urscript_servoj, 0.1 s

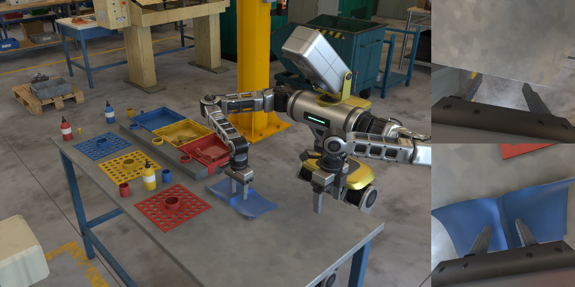R joints 88 39 -99 114 -95 82 -105, 386 -128 22, 0 0 -100, 0 -100 0, 52. L joints 120 61 -105 117 -72 94 -36, 374 249 182, 0 0 -100, -100 0 0, 86. Torso joints 373. Base. Camera 1218 782 904, -55 -69 -47, -77 64 -4
servoj([1.5348, 0.6892, -1.7220, 1.9841, -1.6659, 1.4269, -1.8329]) # right
rq_move(135) # right
servoj([2.0935, 1.0613, -1.8248, 2.0372, -1.2537, 1.6436, -0.6202]) # left
rq_move(57) # left
set_torso([0.373])
set_base([0.000, 0.000, 0.0000])

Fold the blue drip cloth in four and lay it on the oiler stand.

servoj([1.5268, 0.6854, -1.7260, 1.9771, -1.6736, 1.4201, -1.8350]) # right
